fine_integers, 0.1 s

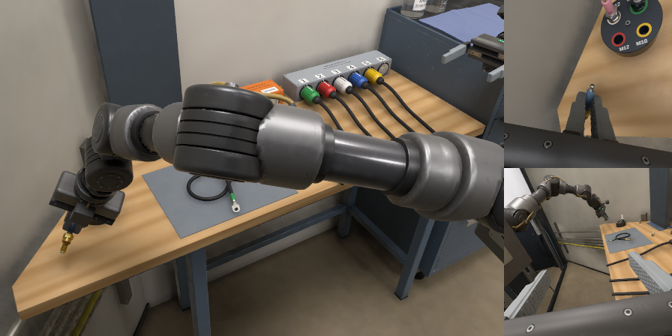R 484 -65 233, -24 96 -12, 97 24 -6, 110. L 423 829 80, 32 42 -85, -25 -83 -50, 9. Camera -274 736 728, 73 -27 -63, -34 -94 2
48358,-6477,23254,-11389,-13703,-9283,11000,42287,82871,7995,-25911,4466,-3491,936

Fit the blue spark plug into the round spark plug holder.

48369,-6499,23254,-11401,-13703,-9286,11000,43709,81860,9269,-25392,2402,-6057,21
